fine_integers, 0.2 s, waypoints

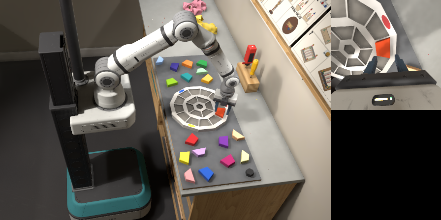R 619 -74 75, 0 0 -100, 87 -50 0, 51. Base. Camera 26 -1119 1311, 18 65 -74, 98 -20 6
61857,-7422,7505,27206,15676,-94,5062,0,0,0

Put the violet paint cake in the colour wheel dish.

60630,-12857,7726,26593,16694,-81,5711,-7,0,0
